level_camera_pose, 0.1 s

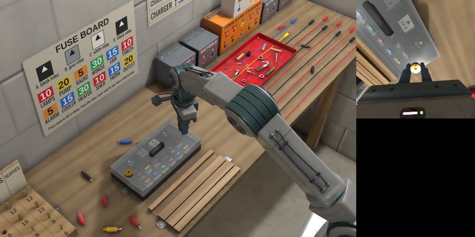R 28 1079 996, 0 100 0, -35 0 94, 24. Base. Camera 1150, 1 72 69, 100 -1 0
R507770499500600500465500594024 B500500500

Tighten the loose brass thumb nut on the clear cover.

R507770499499600500511500599000
